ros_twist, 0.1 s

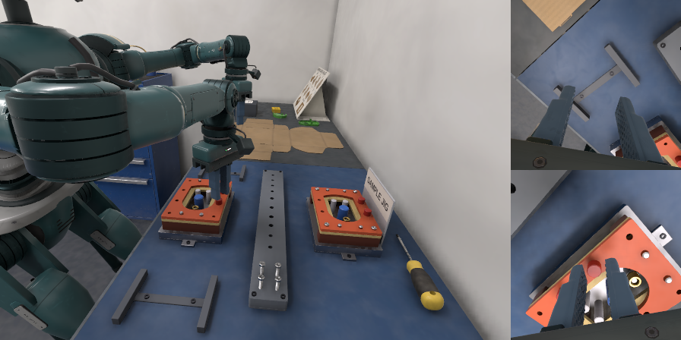R 416 -36 896, 0 0 -100, -51 -86 0, 20. L 407 285 976, 0 0 -100, 60 -80 0, 42. Base. Camera 519 -551 1202, -5 90 -43, 100 7 4

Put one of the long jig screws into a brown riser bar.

right_twist: {linear: {x: 0.112, y: -0.175, z: 0.024}, angular: {x: 0.00, y: 0.00, z: -0.28}}
right_gripper: {position: 0.020}
left_twist: {linear: {x: 0.000, y: 0.000, z: 0.000}, angular: {x: 0.00, y: 0.00, z: 0.00}}
left_gripper: {position: 0.042}
cmd_vel: {linear: {x: 0.000, y: 0.000}, angular: {z: 0.00}}
